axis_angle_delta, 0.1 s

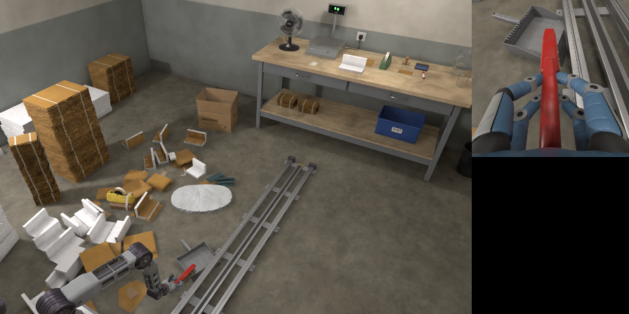R 181 -637 113, 1 -74 -67, -100 1 -2, 15, tips 17 -16 146, 18 15 146, -18 4 145, -18 -5 146. Base. Camera -800 328 2169, 39 -69 -61, -87 -49 0

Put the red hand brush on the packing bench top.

position: 0.0 -0.1 0.7; rotation: -1.00 -0.02 0.02 0.4; gripper: 0.0; thumb: 0.1 3.0 -1.6; index: 0.5 -4.2 -2.8; middle: 0.0 -3.7 -3.0; ring: 0.0 3.8 -2.9
base: 0.0 0.0 0.0
